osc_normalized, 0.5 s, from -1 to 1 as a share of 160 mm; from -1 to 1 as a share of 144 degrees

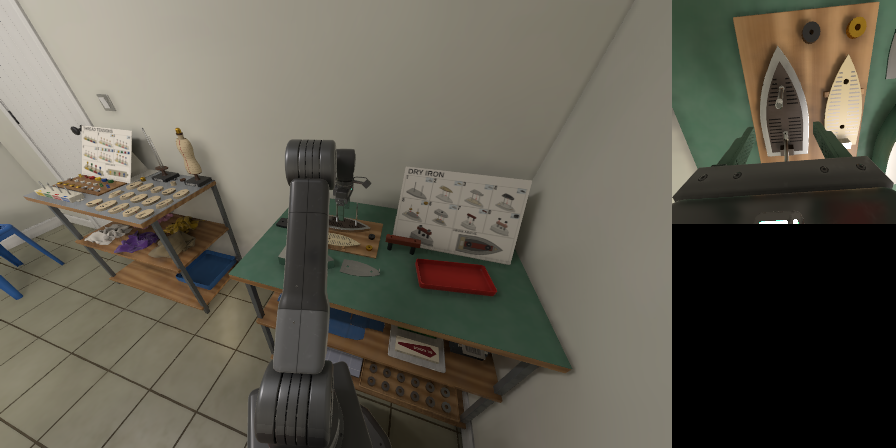R 662 -282 83, 0 0 -100, -84 54 0, 82. Camera -84 -26 603, 77 -23 -60, -28 -96 0

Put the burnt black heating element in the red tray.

[-0.004, 0.002, -0.057, 0.000, 0.000, 0.000, -0.49]
